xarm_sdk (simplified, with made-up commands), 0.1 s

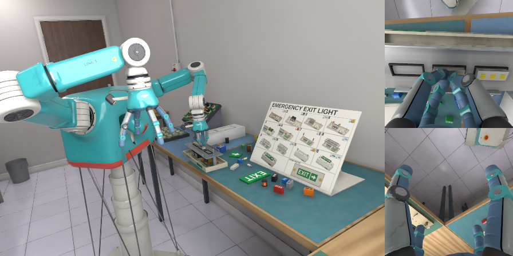R 381 -395 311, 1 1 -100, 64 77 1, 126, tips 0 -73 123, 72 0 123, 0 72 123, -72 0 123. L 359 190 87, 0 1 -100, -100 6 0, 0, tips 0 3 123, 6 0 123, 0 -5 122, -6 0 123. Base. Camera 698 -989 486, -30 92 -25, 95 28 -11
right.set_servo_cartesian([381.2, -394.8, 311.3, 179.5, -0.1, 140.5])
right.set_gripper_position(850)
right.move_thumb(0.0, -72.6, 123.2)
right.move_index(72.4, 0.0, 123.3)
right.move_middle(0.0, 72.4, 123.3)
right.move_ring(-72.4, 0.0, 123.3)
left.set_servo_cartesian([359.2, 189.6, 87.3, -179.8, 0.5, -93.7])
left.set_gripper_position(0)
left.move_thumb(0.0, 3.3, 123.3)
left.move_index(5.9, 0.0, 123.2)
left.move_middle(0.0, -4.5, 121.6)
left.move_ring(-6.0, 0.0, 123.3)
base.move(0.0, 0.0, 0.0)

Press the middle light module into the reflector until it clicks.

right.set_servo_cartesian([382.6, -394.6, 311.1, 179.5, -0.1, 140.5])
left.set_servo_cartesian([358.5, 189.8, 75.3, -180.2, 0.4, -93.7])
left.move_thumb(0.0, -26.6, 95.3)
left.move_index(-33.9, 0.0, 80.3)
left.move_middle(0.0, 32.1, 81.8)
left.move_ring(34.8, 0.0, 79.1)
base.move(0.3, 0.0, 0.0)
